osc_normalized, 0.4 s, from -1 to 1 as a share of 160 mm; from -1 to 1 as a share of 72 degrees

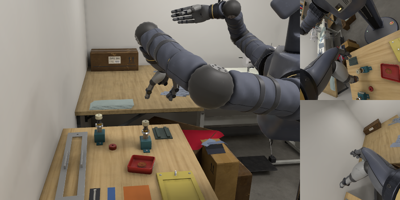R 462 -291 462, 91 37 -17, 37 -93 -4, 96, tips 15 -12 123, 21 106 124, 4 106 125, -13 107 122, -28 104 102. L 478 104 223, 32 -12 -94, 77 61 18, 71, tips 15 -4 125, 24 -89 125, 6 -89 125, -10 -40 66, -21 -39 59. Base. Camera 345 1055 545, 16 -93 -33, -98 -17 1

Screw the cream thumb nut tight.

[0.000, 0.000, 0.000, 0.000, 0.000, 0.000, -1.00, 0.000, 0.000, 0.000, 0.000, 0.000, 0.000, 0.000, 0.000, 0.000, 0.000, 0.000, 0.000, 0.000, 0.000, 0.000, -0.002, 0.007, 0.008, -0.005, -0.005, 0.006, -0.46, 0.000, 0.000, 0.000, 0.000, 0.000, 0.000, 0.000, 0.000, 0.000, 0.000, 0.000, 0.000, 0.000, 0.000, 0.000, 0.000, 0.000, 0.000]
